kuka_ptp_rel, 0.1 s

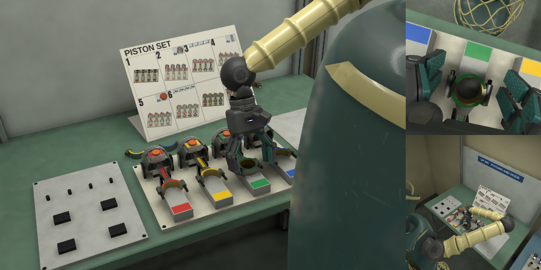R joints 109 43 51 121 -68 -64 -105, 536 -144 62, -33 8 -94, 21 98 1, 88. Torso joints 741. Base. Camera -108 410 675, 72 -46 -52, -56 -82 -5

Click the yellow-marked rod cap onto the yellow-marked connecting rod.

PTP_REL {A1 0.77, A2 -0.60, A3 0.93, A4 -0.97, A5 1.48, A6 -0.88, A7 0.51}
GRIP(91.9)
SET_torso({t1 -1.2})
